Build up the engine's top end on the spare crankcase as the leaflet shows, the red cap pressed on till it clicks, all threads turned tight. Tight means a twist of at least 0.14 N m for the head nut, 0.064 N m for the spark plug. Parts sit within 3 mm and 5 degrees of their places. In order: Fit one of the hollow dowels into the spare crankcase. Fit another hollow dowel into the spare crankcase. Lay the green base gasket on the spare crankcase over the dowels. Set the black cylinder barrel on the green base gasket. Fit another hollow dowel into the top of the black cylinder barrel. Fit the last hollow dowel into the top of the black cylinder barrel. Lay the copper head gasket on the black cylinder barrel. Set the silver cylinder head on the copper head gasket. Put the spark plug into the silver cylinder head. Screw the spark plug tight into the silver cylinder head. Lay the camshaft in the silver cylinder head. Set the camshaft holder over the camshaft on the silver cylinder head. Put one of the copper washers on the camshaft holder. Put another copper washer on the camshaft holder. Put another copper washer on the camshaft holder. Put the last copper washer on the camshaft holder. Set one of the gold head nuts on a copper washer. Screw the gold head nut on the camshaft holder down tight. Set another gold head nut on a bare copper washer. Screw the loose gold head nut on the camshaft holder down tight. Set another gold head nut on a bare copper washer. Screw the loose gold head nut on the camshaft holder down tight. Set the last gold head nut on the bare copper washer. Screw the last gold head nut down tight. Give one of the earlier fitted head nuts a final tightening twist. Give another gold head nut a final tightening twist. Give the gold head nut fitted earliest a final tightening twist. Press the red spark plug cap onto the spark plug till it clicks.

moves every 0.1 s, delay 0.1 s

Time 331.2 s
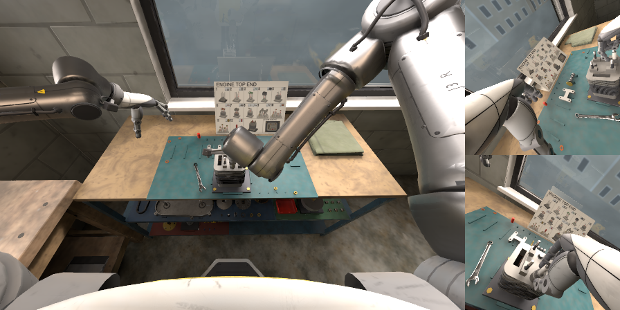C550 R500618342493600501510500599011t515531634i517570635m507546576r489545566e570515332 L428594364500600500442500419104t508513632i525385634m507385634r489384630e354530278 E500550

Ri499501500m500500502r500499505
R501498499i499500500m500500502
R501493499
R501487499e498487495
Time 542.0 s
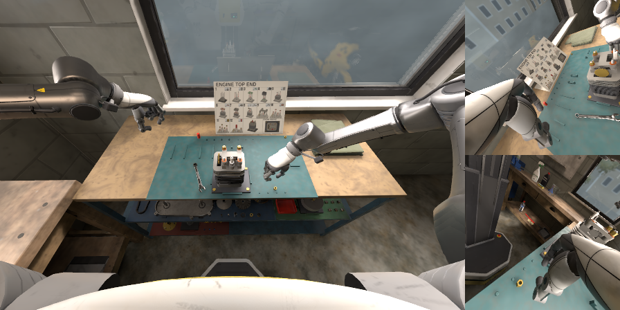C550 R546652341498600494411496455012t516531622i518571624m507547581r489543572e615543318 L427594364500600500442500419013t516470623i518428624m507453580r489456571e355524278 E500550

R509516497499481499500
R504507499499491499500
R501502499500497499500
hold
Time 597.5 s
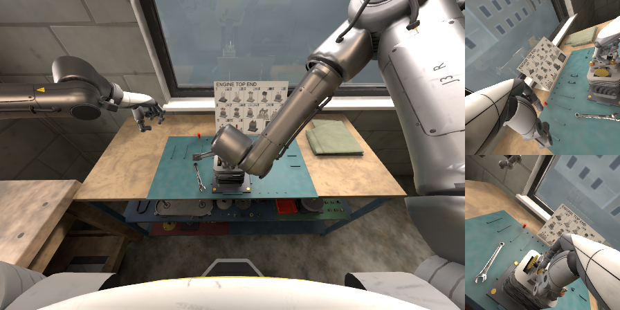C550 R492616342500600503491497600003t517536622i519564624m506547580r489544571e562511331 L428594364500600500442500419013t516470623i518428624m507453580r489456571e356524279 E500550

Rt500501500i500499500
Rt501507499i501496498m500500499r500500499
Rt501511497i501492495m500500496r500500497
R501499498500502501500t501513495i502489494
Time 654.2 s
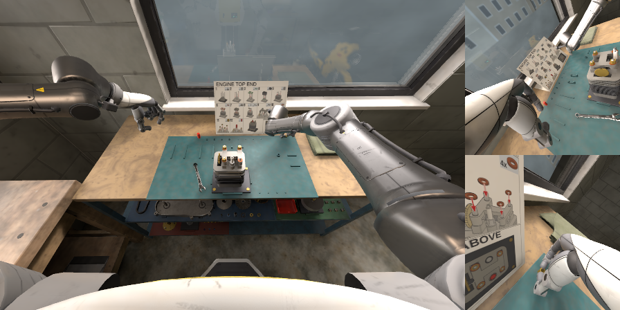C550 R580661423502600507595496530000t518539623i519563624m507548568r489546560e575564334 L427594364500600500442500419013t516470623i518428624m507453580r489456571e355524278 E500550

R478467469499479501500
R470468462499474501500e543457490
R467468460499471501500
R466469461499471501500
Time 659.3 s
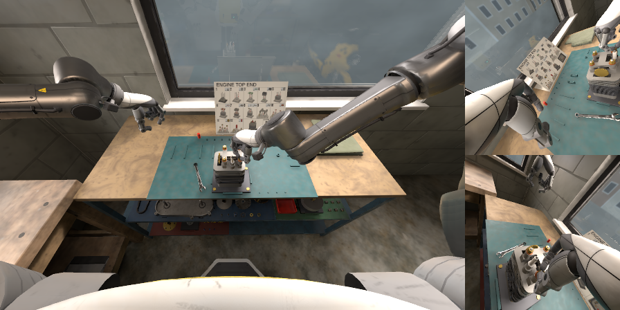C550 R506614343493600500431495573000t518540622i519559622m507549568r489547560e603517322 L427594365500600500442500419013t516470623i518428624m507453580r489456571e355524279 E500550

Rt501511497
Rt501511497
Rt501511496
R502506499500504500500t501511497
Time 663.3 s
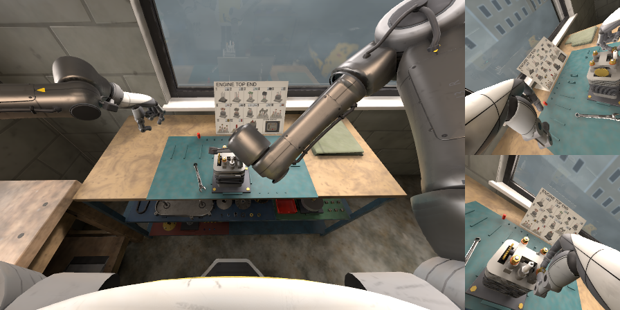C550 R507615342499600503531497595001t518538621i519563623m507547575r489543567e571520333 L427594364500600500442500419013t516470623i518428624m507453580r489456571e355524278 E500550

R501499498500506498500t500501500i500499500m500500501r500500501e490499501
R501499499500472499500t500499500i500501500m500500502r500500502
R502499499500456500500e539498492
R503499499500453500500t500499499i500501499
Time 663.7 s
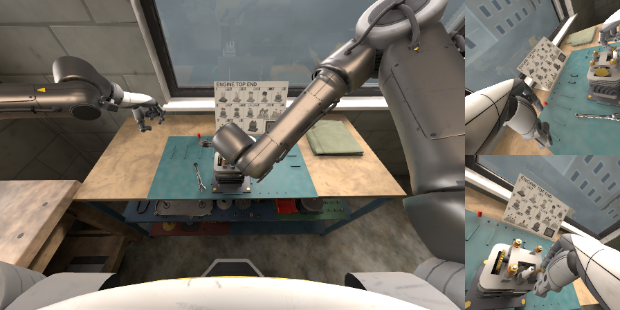C550 R507615342501600503526497596002t517537622i519564624m507547576r489543567e576519332 L428594364500600500442500419013t516470623i518428624m507453580r489456571e356524278 E500550

R502499499500452501500t500499499e553501486
R501500499500452501500t500501500i500499500m500500504r500500504
R501500499500452501500t500504500i500495499m500500503r500500502e547499481
R502499499500461502500t500507499i501493498m500501498r500501498
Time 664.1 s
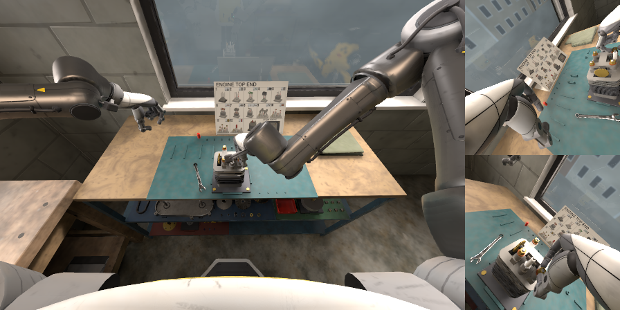C550 R506616342500600503458497591003t517536621i519565623m507546578r489543570e595519326 L427594364500600500442500419013t516470623i518428624m507453580r489456571e355524278 E500550

R502499499500495502500t500507498i501493497m500500496r500500497
R501499499500528501500t500507498i501492497r500500497e481505511
R500499499500544501500t500506498m500500497r500500497e461502517
R500499498500548500500t500506498m500500497
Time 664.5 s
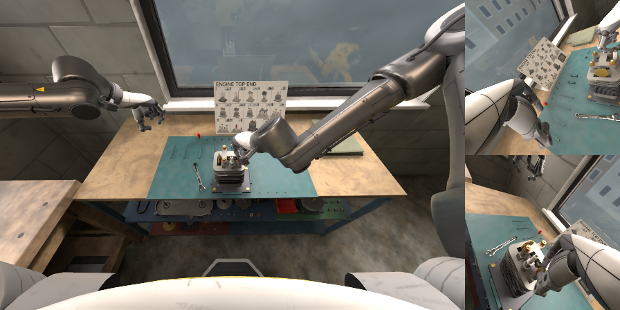C550 R506615342499600503462497592000t518539622i519563623m507547575r489544567e590519328 L427593364500600500442500419013t516470623i518428624m507453580r489456571e355524278 E500550

R501499498500549500500t500506498m500500497r500501497e448501516
R501499498500548499500t500506498m500500497r500501497
R501499498501548499500t500506498m500500497e450501510
R501499498501539498500t500505499i501495498m500500498
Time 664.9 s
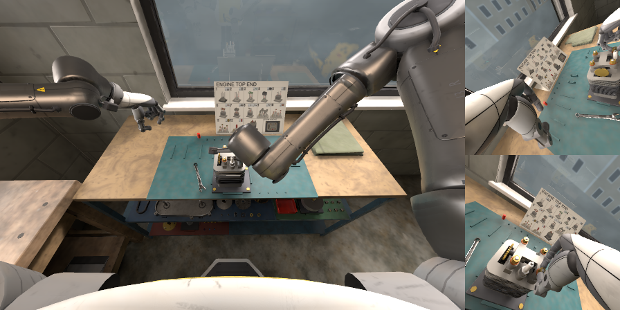C550 R507615342499600503531498595000t518539622i519563623m507547571r489545563e571520333 L427594364500600500442500419013t516470623i518428624m507453580r489456571e356524278 E500550

R501499498500506498500t500501500i500499500m500500501r500500501
R501499499500472499500t500499500i500501500m500500502
R503500499500456500500e540499493
R503500499500453501500i500500499
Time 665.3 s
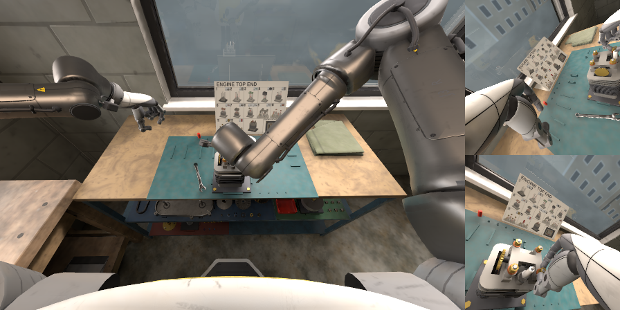C550 R507615342501600503526497597002t518537622i518565624m507547571r489545563e577520332 L428594364500600500442500419013t516470623i518428624m507453580r489456571e356524278 E500550

R501499499500452501500t500499500i500501500e551500485
R501499499500452501500t500501500i500498499m500500509r500499508
R501499499500452501500t500504499i501494498m500500507r500499506e547498480
R502499499500461502500t500507498i501492497m500501502r500500502
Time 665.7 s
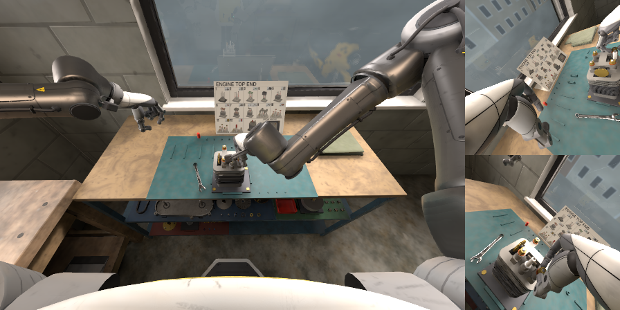C550 R507615342500600503458497591003t517537622i518565624m507546576r489544567e595519325 L427593364500600500442500419013t516470623i518428624m507453580r489456571e355524278 E500550

R502499499500495502500t500507498i501492497m500500496r500500497
R501499499500529501500t500507498r500500497e480505512
R500499499500545501500t500506498i501492497m500500497r500500497e461503518
R500499498500548500500t500506498m500500497r500500497
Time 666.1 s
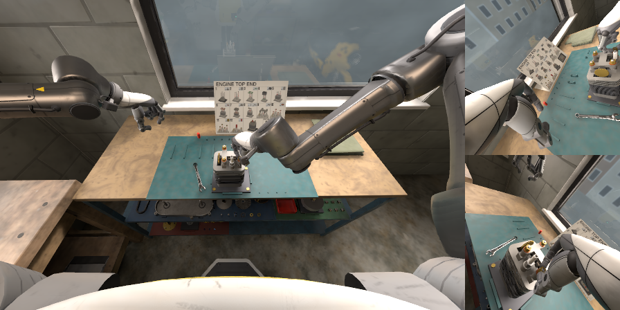C550 R506615342499600503462497593000t518539622i519564623m507547574r489544566e590520328 L427593364500600500442500419013t516470623i518428624m507453580r489456571e355524278 E500550

R501500498500548500500t500506498m500500497e449501516
R501500498500548499500t500506498m500500497r500501497
R501499498501548499500t500506498m500500497e450501510
R501499498501539498500t500504499i501495498m500500499r500500499
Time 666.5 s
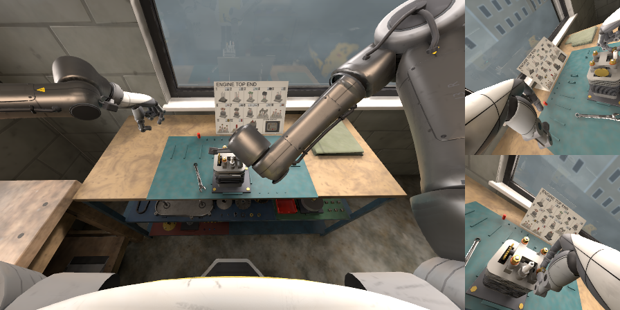C550 R507616342500600503531498595000t518539622i519563624m507547570r489545563e571521333 L427594364500600500442500419013t516470623i518428624m507453580r489456571e356524278 E500550

R501499498500506498500t500501500i500499500m500500501r500499501
R502499499500472499500t500499500i500501500m500500502r500499502
R503499499500456500500e541498493
R503500499500453501500t500499500i500500499
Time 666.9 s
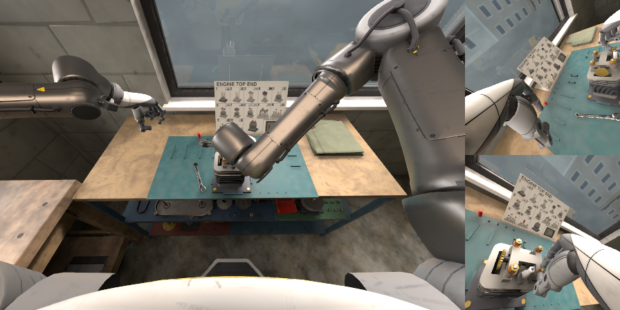C550 R507615342501600503526497597002t518537622i519564624m507547571r489544563e577520332 L428593364500600500442500419013t516470623i518428624m507453580r489456571e356524278 E500550

R501500499500452501500t500499500i500501500e550500485
R501499499500457501500t500497500i500503500
R501498499500474501500t500496499i500503499
R501499499500490501500t500497499
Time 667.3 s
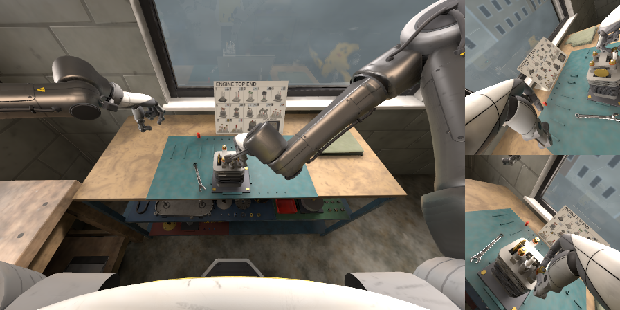C550 R507615342500600503464497593005t517535622i518567624m507547571r489544564e593520327 L427593364500600500442500419013t516470623i518428624m507453580r489456571e355524278 E500550

Rt500499500i500501500m500500504r500500503
Rm500500506r500499505
R501499499500498501500t500500501i500499501m499500508r500499507
R501499499500490501500t500503500i500495500r500500505e509499496
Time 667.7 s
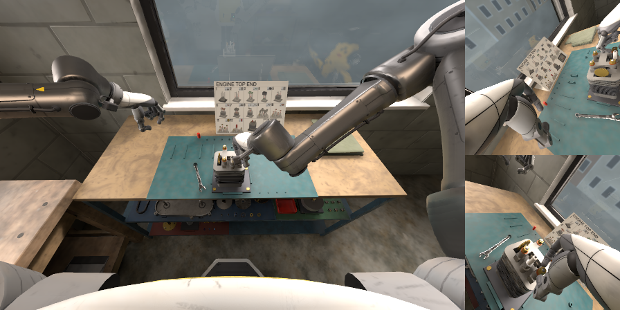C550 R507615342499600503459497591008t517533622i518569624m507547576r489543568e595520326 L427593364500600500442500419013t516470623i518428624m507453580r489456571e355524278 E500550

R501499500500482501500t500504500
R501499500500477501500t501504500i501495500
R502499499500483501500t500500501i500499499
R501499499500508501500t500503499i500496498m500501500r500500499e494501503
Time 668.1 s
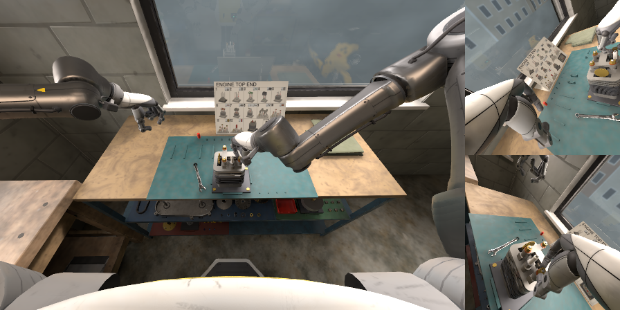C550 R507616342498600503438497578002t517537622i519564624m506546580r489544571e600520323 L427594364500600500442500419013t516470623i518428624m507453580r489456571e355524278 E500550

R500500499500533500500t500505498i501493497m500500497r500500497
R499500498500545500500t500507498i501492497e459504519
R499499498500548500500t500507498m500500496r500500497
R500499498500548499500t500507498m500500497r500500497e445501516
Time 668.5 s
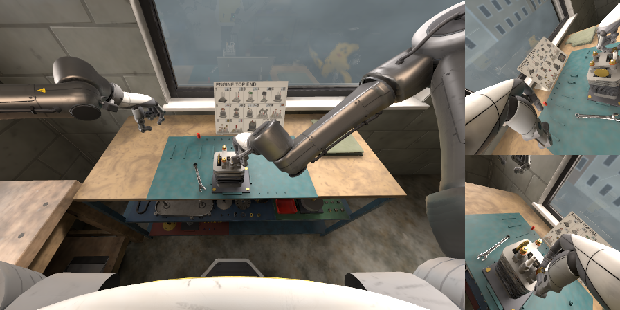C550 R507616343498600503479497598001t518537622i519562623m507547577r489544569e587521330 L427594364500600500442500419013t516470623i518428624m507453580r489456571e355524278 E500550

R500499497501548499500t501508498m500500497r500500497
R499499498501548498500t501507498m500500497r500500497e448502511
R499499498500539498500t501505498i501496498
R500499498501505499500t500501499i500499499m500500501r500500501
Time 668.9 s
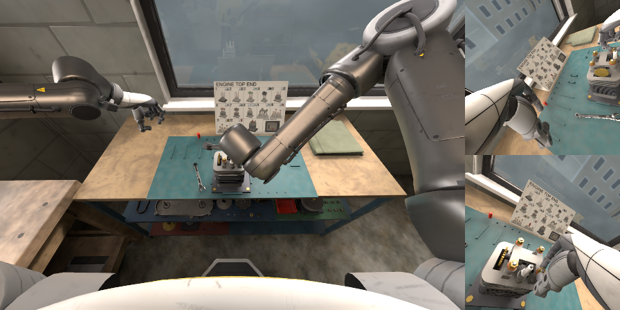C550 R507616342500600503546497589001t518538622i519562623m507547573r489544565e568522334 L427594364500600500442500419013t516470623i518428624m507453580r489456571e355524279 E500550

R501499499501472499500t500499500i500499500r500500502e521498496
R502499499500456499500i500500499
R502499499500453500500t500498500e547498489
R502499499500452501500t500498500i500501499
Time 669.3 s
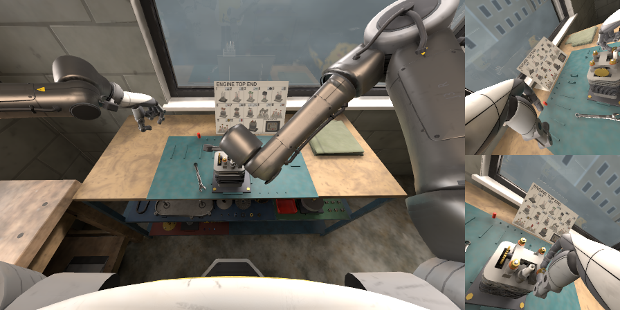C550 R507615342501600503509497600003t517536622i519564623m507547574r489544567e582521331 L428593364500600500442500419013t516470623i518428624m507453580r489456571e355524278 E500550

R502500499500452501500t500501500i500499500m500500506r500500505e552500482
R502500499500453501500t500505499i500497499m500500504r500500503
R501499499500461501500t501508498i501493498m500501500r500501499
R501498499500495502500t500508498m500500496r500500497e508501496
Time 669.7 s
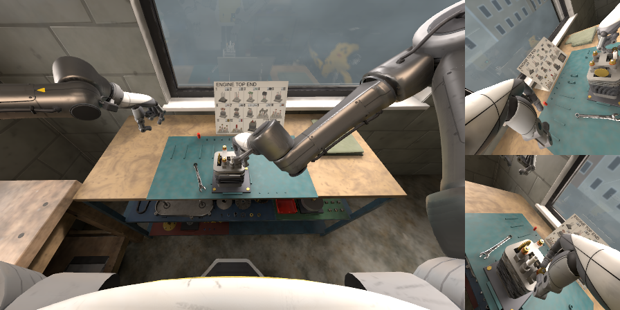C550 R506616342499600503444497583002t517537622i519564623m507546578r489544570e599520324 L427594364500600500442500419013t516470623i518428624m507453580r489456571e355524278 E500550

R501499499499529502500t500506498i501493497r500500497
R500499499499544501500t500506498m500500497r500500497e463505517
R500499499500548500500t500506498i501493497m500500497
R500499498501548499500t500506498m500500497r500501497e448501518
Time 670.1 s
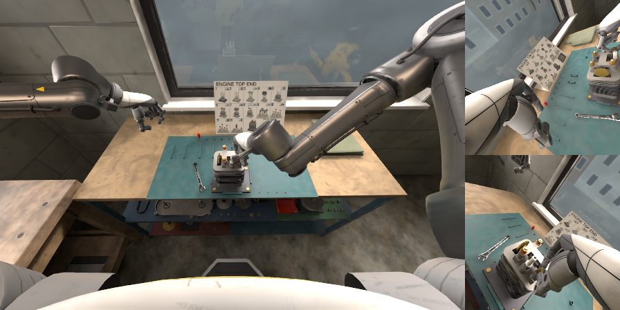C550 R507616342498600502479497598001t518538622i519562623m507547574r489544566e587522330 L427593364500600500442500419013t516470623i518428624m507453580r489456571e355524278 E500550

R501499498501548499500t500507498m500500497r500501497e447500514
R500499498501548499500
R500499498500540499500t500505499i501496499e462504507
R501499498500506498500t500501500i500499500m500500501r500500501
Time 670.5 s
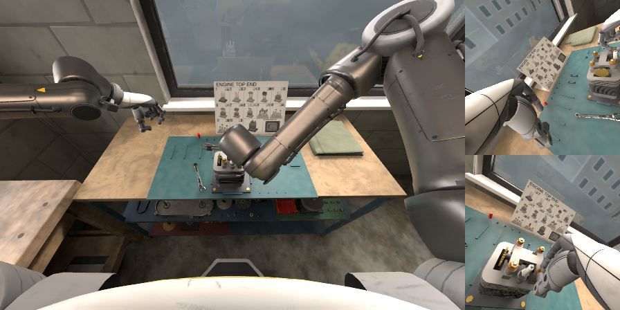C550 R507616342500600504546497589000t518538622i519562623m507547570r489545562e569523334 L427594364500600500442500419013t516470623i518428624m507453580r489456571e356524278 E500550

R501499499500472499500t500499500i500500499e522496496
R502499499500455500500i500500499
R503499499500453500500t500499499i500500499e547499488
R502500499500453500500t500499500i500501500
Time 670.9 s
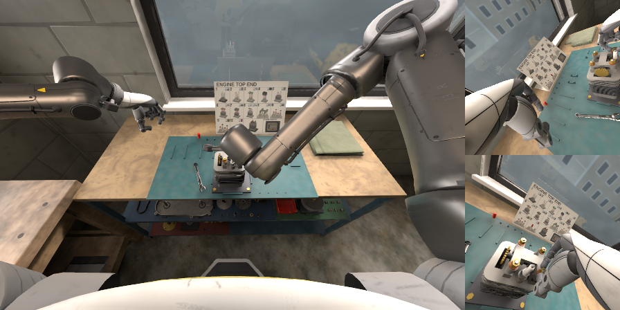C550 R507616342500600503509497600003t517536622i519564623m507547571r489545563e582522331 L428594364500600500442500419013t516470623i518428624m507453580r489456571e355524278 E500550

R501499499500452501500t500501500m500500509r500498508e551499481
R501499500500452502500t500505499i500496499m500500507r500499506
R502499499500461502500t501508498i501493498m500501502r500500502e535497483
R502499499500495502500t500508498m500500497r500500497
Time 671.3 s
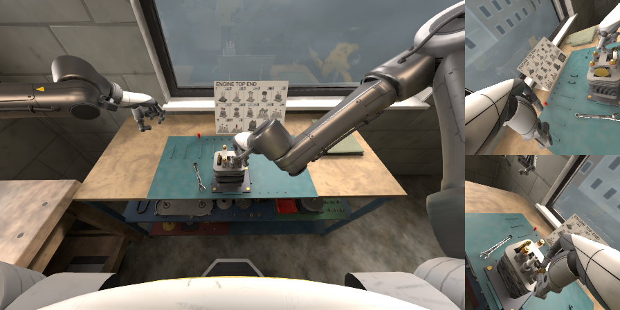C550 R506615342499600503444497583002t517537622i519564623m507546578r489544569e599520324 L427593364500600500442500419013t516470623i518428624m507453580r489456571e355524278 E500550

R501499500499529501500t500507498i501493497r500500497
R500500499499545501500t500506498m500500497r500500497e462505518
R500499499500548500500t500506498i501493497m500500497r500500497
R500499499501548499500t500507498m500500497r500501497e446501517
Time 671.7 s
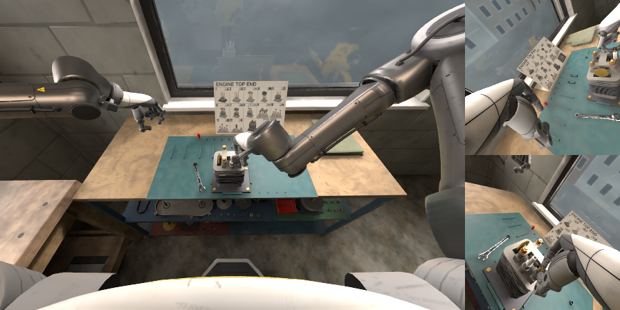C550 R507616342498600503479497598000t518538622i519563623m507547574r489544565e587522330 L427594364500600500442500419013t516470623i518428624m507453580r489456571e355524279 E500550

R501499499501548499500t500507498m500500497r500501497
R501499498501548499500e451504511
R500499498500539499500t500505498i501496498
R500499499500506499500t500502500i500499500m500500501r500500501
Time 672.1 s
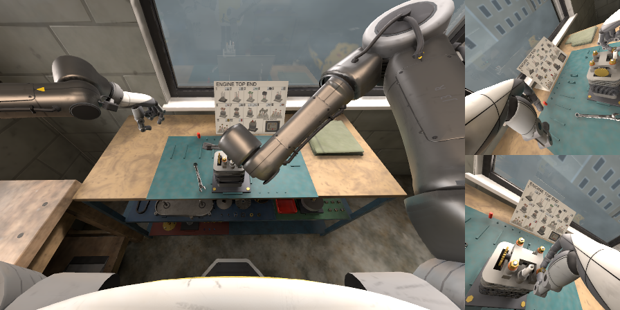C550 R507616342500600504545497589000t518538622i519563623m507547570r489545562e570524334 L428593364500600500442500419013t516470623i518428624m507453580r489456571e356524279 E500550

R502499499500472499500t500499500i500500499e520496495
R503499499500456499500i500500499r500499501
R502499499500453500500t500499500i500500499m500500501e546498488
R501499500500452501500t500499500i500501500
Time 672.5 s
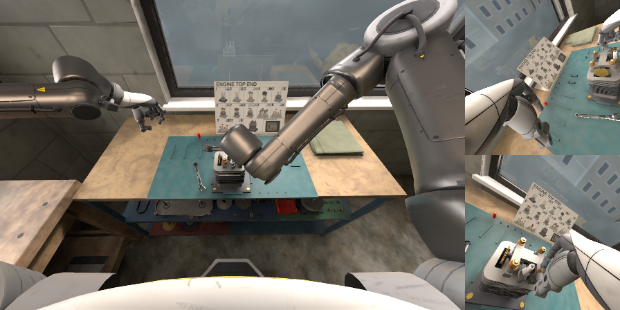C550 R507616342501600503509497600003t517537622i519565623m507547571r489545563e582522331 L428593364500600500442500419013t516470623i518428624m507453580r489456571e355524278 E500550

R501499499500452501500t500501500m499500509r500499508e551499482
R502500499500453501500t500505499i500497499m500500507r500499507
R502500500500461502500t501508498i501494498m500501502r500501502
R503499500500495502500t501508497i501493497m500500497r500500497e509501495
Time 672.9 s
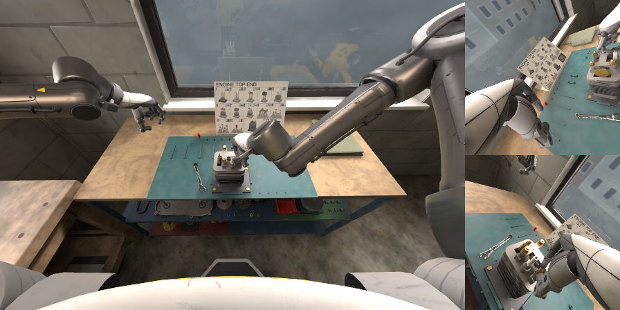C550 R506616342499600503444497583002t517537622i519564623m507546578r489543569e600522324 L427594364500600500442500419013t516470623i518428624m507453580r489456571e355524279 E500550

R501499500500529501500t500507498r500500497
R499499500500545501500t500506498i501493497m500500497r500500497e463505519
R500499499500547500500t500506498m500500497r500501497
R500499499500548500500t500507498i501494498m500500497e448501517
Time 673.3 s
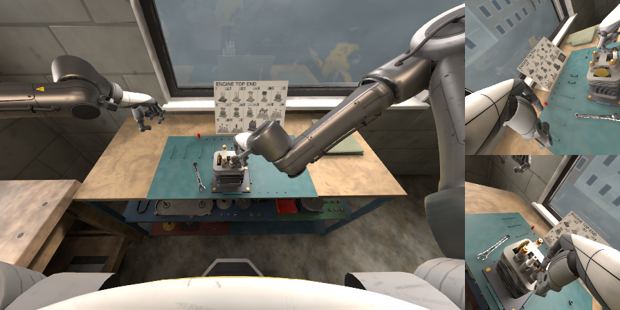C550 R507616342498600503479497598000t518538622i519563622m507547574r489544565e588523330 L427594364500600500442500419013t516470623i518428624m507453580r489456571e355524279 E500550

R501499499500548499500t501507498m500500497r500501497
R501499498500548499500t501507498m500500497e450502510
R500499498500539498500t500505498i500496498m500500498
R500499499501506498500t500501499i500499499m500500501r500500501
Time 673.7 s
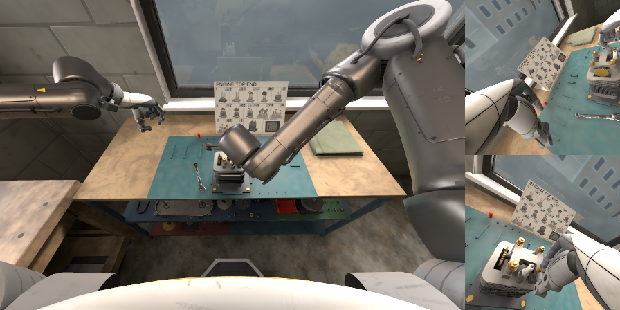C550 R507616342500600503546497589000t518538622i519563623m507547570r489545562e569524334 L427594364500600500442500419013t516470623i518428624m507453580r489456571e356524279 E500550

R501499499501472499500t500499500i500500499m500500502
R503499499500456500500t500499500e542497492
R503499499500452500500t500499500i500501500
R502500499500452501500t500499500e551498484
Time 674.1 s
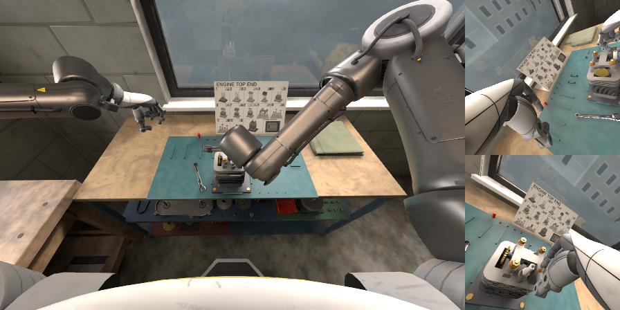C550 R507616342500600504509496600003t517536622i519564623m507547572r489545563e583523332 L428594364500600500442500419013t516470623i518428624m507453580r489456571e355524278 E500550

R501500499500457501500t500497500i500503500
R501499499500473501500
hold
Rm500500504r500499504
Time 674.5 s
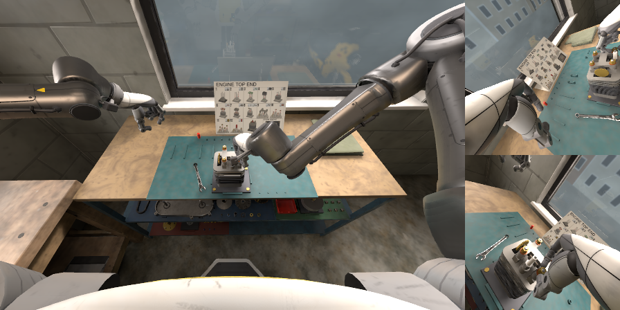C550 R506616342499600504460496592007t517534622i519567623m507547572r489545563e594523327 L427594364500600500442500419013t516470623i518428624m507453580r489456571e355524278 E500550

Rt500499500i500501501m500500506r500499506
R501499499500498501500t500502500i499500501m500500508r500499508
R501499500499489500500t501505500i500497501
R501499500499481500500i500496500
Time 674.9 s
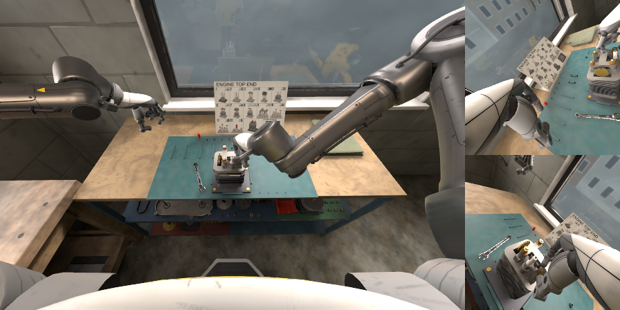C550 R507616342498600503457496590007t517534622i518568624m507546579r489544570e597523326 L427594364500600500442500419013t516470623i518428624m507453580r489456571e355524278 E500550

R501498500500477501500t501504500i501495500e516495490
R501498500500483501500t500502499i500499499m500501500r500500499
R501499500500508500500t500504498i500497498m500500497r500500497
R501499499499533500500t501507497i501495496e476506513
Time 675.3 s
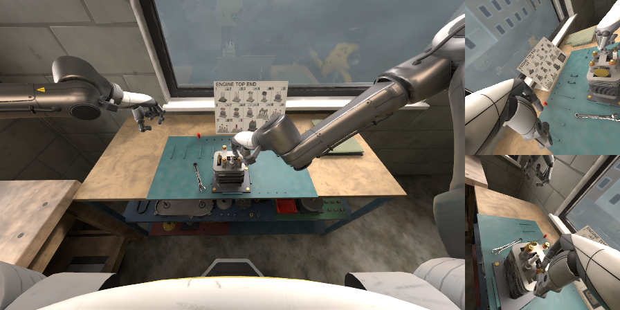C550 R506615343498600502437497578003t517537622i519564623m507547580r489544571e599521324 L427593364500600500442500419013t516470623i518428624m507453580r489456571e355524278 E500550

R500499498500545500500t500507498i501495498m500500496r500500497
R499499498501548500500t501507498i501495498m500500497r500500497e451503520
R499499498501548499500t501507498m500500497r500500497
R499499498500548499500t501507498m500500497r500500497e446501514
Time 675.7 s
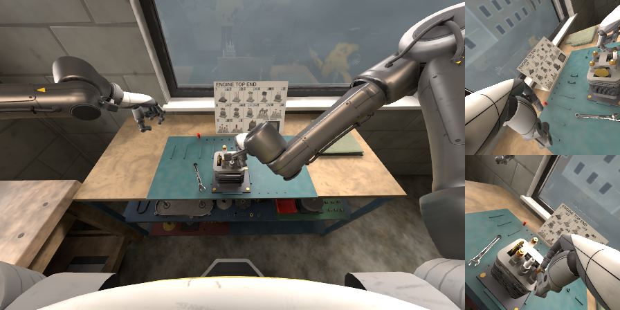C550 R507616343498600503497497600001t518537622i519562622m507547575r489544567e583523332 L427594364500600500442500419013t516470623i518428624m507453580r489456571e355524279 E500550

R499499499500548499500t501508498m500500497r500500497
R499499499501539498500t500505499i500497499r500500498
R500499499501505498500t500502500i500499500m500500501r500500501e490500502
R501499500500472499500t500499500i500500499m500500502r500500502
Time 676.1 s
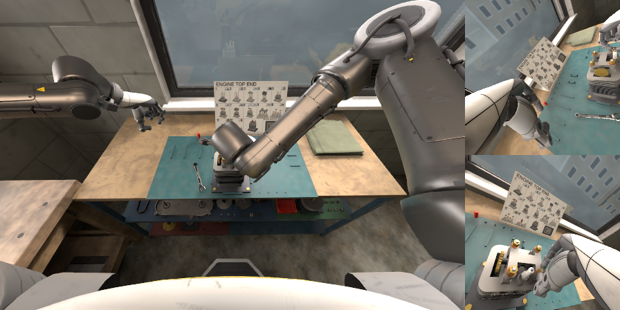C550 R507615342500600503551497586001t518538622i519563623m507547572r489544564e571524334 L427593364500600500442500419013t516470623i518428624m507453580r489456571e356524279 E500550

R502499500500456500500i500500499e539496491
R503499499500453500500t500499499i500501499
R503499499500452500500t500499499e550499484
R502499499500452501500t500501500i500501502m499500506r500500506
